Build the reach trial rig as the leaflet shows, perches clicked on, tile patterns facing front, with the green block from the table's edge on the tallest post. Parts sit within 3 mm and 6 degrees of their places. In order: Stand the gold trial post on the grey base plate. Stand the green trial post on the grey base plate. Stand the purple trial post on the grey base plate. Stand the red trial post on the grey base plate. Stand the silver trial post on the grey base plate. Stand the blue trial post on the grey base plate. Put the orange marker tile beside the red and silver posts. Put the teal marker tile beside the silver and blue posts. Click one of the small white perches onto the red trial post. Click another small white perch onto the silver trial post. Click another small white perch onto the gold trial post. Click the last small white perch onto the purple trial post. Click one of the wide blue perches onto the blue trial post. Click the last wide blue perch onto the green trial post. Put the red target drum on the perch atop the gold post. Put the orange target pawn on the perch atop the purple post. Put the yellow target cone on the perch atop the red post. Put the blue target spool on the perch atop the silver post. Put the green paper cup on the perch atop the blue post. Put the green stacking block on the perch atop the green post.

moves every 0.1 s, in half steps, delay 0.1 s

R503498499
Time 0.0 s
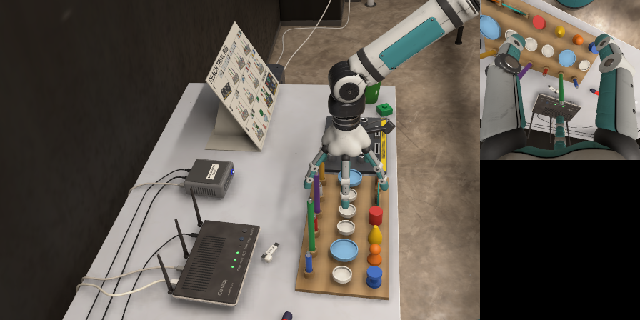C538 R538714499500600500430500429158t500410647i585472647m553573647r447573647l415472647e626599499

B501499504
B504498514
B509496528
R504498502 B513494541
B517492552
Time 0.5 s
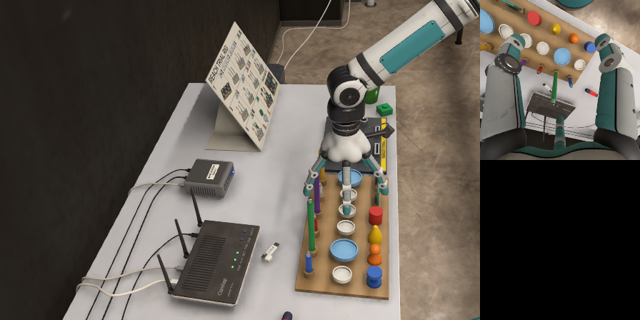C538 R536714491500600500436500423158t500410647i585472647m553573647r447573647l415472647e624599497

B520491561
B522491568
B523490573
B523490574
B522490572
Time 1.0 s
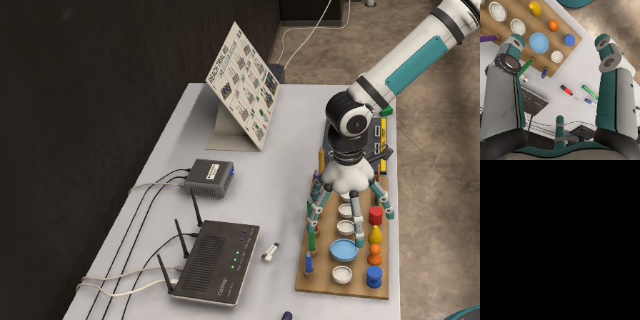C538 R535714461500600500460500408158t500410647i585472647m553573647r447573647l415472647e618599492

B521491567
B519492560
B516493551
B512494539
B508496526
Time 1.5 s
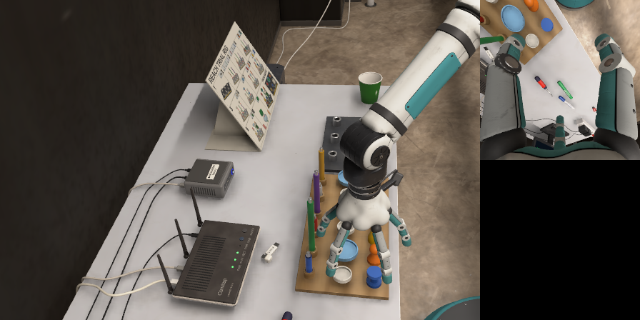C538 R538714442500600500478500403158t500410647i585472647m553573647r447573647l415472647e614599487

B504498512
hold
hold
R502498517t500501500i499500500m499499500r501499500l501500500
R500500534500502500500t500504500i496501500m497496500r503496500l504501500
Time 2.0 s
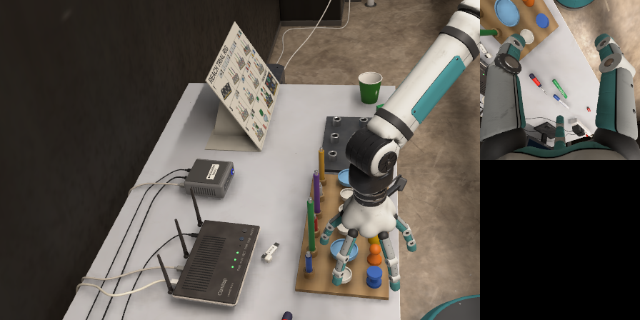C538 R539714441500600500480500402158t500410647i585472647m553572647r447572647l415472647e614599487

R499500545500508500500t500508500i493502500m496494500r504494500l507502500
R500500555500516500500t500510500i491503500m495492500r505492500l509503500
R499500574500524500500t500510500i490503500m494492500r506492500l510503500
R497502594500528500500t500508500i490504500m494492500r506492500l510504500
R497502603500528500500t500506500i490504500m494492500r506492500l510504500
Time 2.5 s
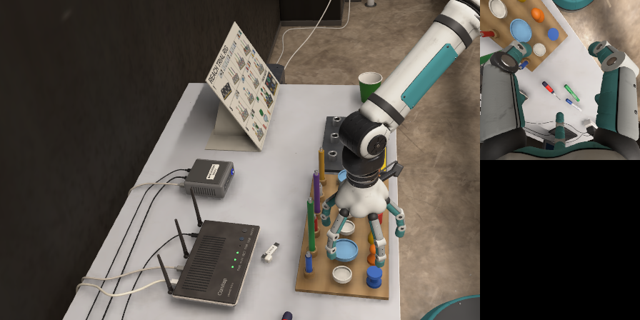C538 R538715459500600500463500407135t500424647i572476647m544561647r456561647l428476647e615596495

R496500605502526501500t500505500i490504500m494491500r506491500l510504500
R496500605502524501500t500506500i490503500m494491500r506491500l510503500
R498500606500522500500t500506500i490503500m494491500r506491500l510503500
R498500606500520500500t500508500i489503500m493491500r507491500l511503500
R498502606502520501500t500508500i489503500m493491500r507491500l511503500
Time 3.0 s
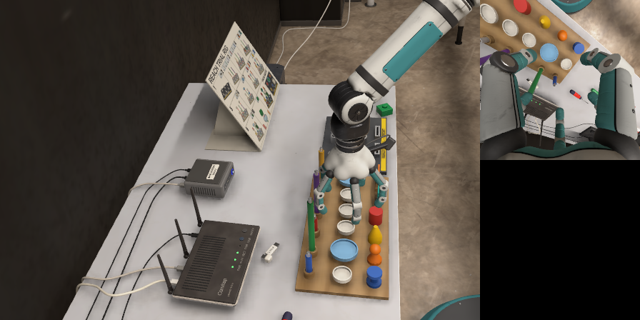C538 R537716487500600499444500417107t500434647i557482647m535548647r465548647l443482647e617593505

R499504604502522501500t500509500i489503500m493491500r507491500l511503500
R499504604502522501500t500508500i489504500m493491500r507491500l511504500
R499506604502520501500t500508500i489504500m493491500r507491500l511504500
R499508604500520500500t500509500i489504500m493490500r507490500l511504500
R499510604500520500500t500510500i489504500m493490500r507490500l511504500
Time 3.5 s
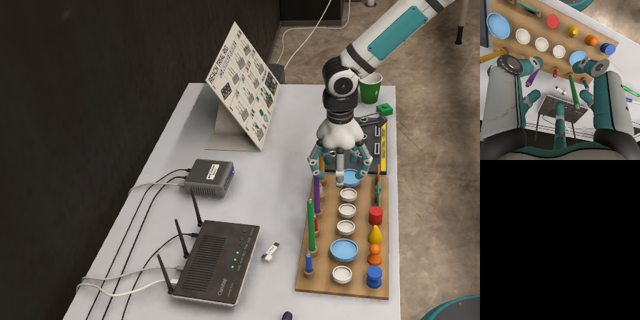C538 R536718515500600499428499430076t500447647i540487647m525534647r475534647l460487647e617593515

R499514604502520501500t500511500i489504500m493490500r507490500l511504500
R499518604502522501500t500511499i489504499m493490499r507490499l511504499
R497522603502524501500t500511499i489503499l511503499
R493528601502524501500t500511500i494502500m496495500r504495500l506502500
R491532597502524501500t500511500i495501500m497496500r503496500l505501500
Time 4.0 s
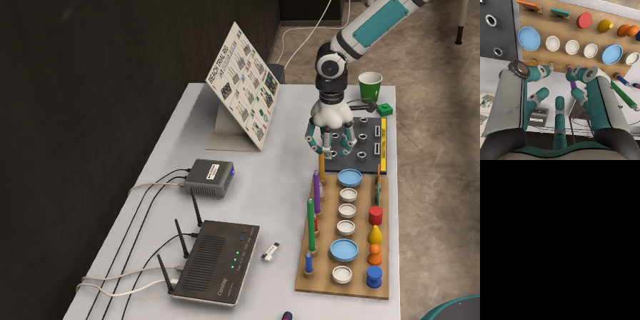C538 R534724544500600499415499447044t500464646i525492647m516522647r484522647l475492647e611597525

R490536590501522498500t500511500
R489540580500516500500t500503498i493502497m496494497r504494497l507502497
R490534561502510501500t500511495i482506491m489485491r511485491l518506491
R494524540t500502500i501500500m500501500r500501500l499500500
R497510519t500503500i497501499m498498499r502498499l503501499
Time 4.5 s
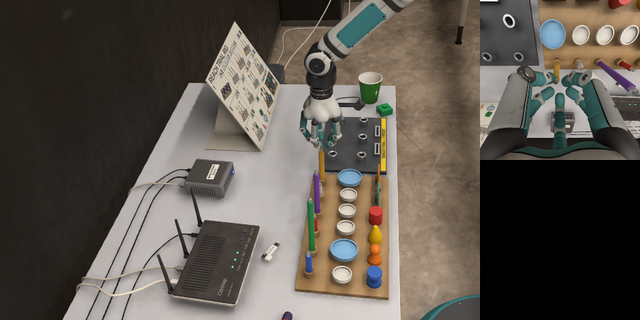C538 R531734563500600500409500459021t500477645i515495643m510513643r490513643l484495643e603604535

R502502505t500510496i489504494m493491494r507491494l511504494
Rt500499502i506498503m504505503r496505503l494498503
hold
hold
hold
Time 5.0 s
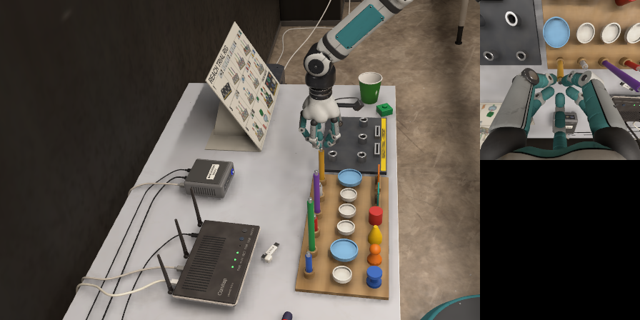C538 R531734563500600500409500459029t500477647i521493646m513518646r487518646l479493646e603605535

hold
R503496499
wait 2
R502498501
hold
R502510501
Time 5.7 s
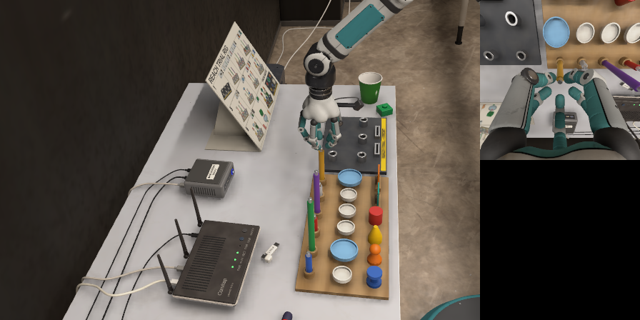C538 R531733563500600500409500459032t500476647i522493647m514519647r486519647l478493647e603604535

R502530501
R502542501
R503544499
R502532501500498500500t500504500i497501500m498497500r502497500l503501500
R503516499t500506500i495502500m496494500r504494500l505502500
